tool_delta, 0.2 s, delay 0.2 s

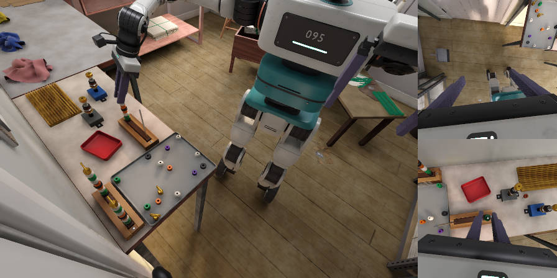R -279 515 566, -32 93 -19, -51 0 86, 24. L 338 274 294, 0 100 0, -87 0 49, 128. Base. Camera 667, 6 79 61, 100 -8 0

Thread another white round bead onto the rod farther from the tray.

R496500495500500500507 L500500500
